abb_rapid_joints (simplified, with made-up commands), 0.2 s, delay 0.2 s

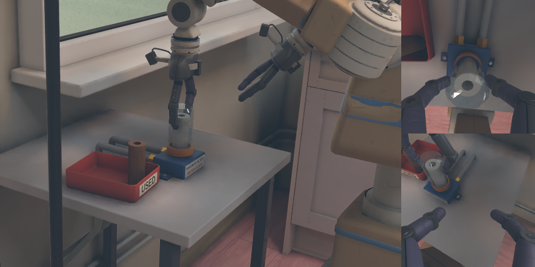R joints 119 5 -115 134 -61 -39 -82, 386 -44 166, 61 34 -72, 49 -87 0, 66, tips 0 -41 146, 0 41 147. L joints 114 -5 -129 71 -57 34 -89, 459 96 118, 0 0 -100, 22 -98 0, 46, tips 0 31 145, 0 -32 146. Torso joints 478. Base. Camera -257 1225 585, 48 -81 -35, -85 -53 6
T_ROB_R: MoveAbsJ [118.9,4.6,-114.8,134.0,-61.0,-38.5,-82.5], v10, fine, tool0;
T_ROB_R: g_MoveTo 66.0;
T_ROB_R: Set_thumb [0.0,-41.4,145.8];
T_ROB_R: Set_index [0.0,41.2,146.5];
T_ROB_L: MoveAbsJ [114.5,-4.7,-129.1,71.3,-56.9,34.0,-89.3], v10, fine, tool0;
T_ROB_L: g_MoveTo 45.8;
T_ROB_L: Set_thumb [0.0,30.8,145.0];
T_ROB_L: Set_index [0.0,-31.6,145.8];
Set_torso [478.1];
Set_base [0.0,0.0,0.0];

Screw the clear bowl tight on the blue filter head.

T_ROB_R: MoveAbsJ [118.8,4.6,-114.8,134.0,-61.0,-38.6,-82.5], v10, fine, tool0;
T_ROB_R: g_MoveTo 66.5;
T_ROB_R: Set_thumb [0.0,-42.1,145.8];
T_ROB_R: Set_index [0.0,41.5,146.5];
T_ROB_L: MoveAbsJ [115.8,-5.3,-131.5,72.2,-54.0,35.5,-139.6], v50, fine, tool0;
T_ROB_L: g_MoveTo 31.1;
T_ROB_L: Set_thumb [0.0,-13.3,122.9];
T_ROB_L: Set_index [0.0,28.2,106.0];
Set_base [0.0,0.2,0.0];
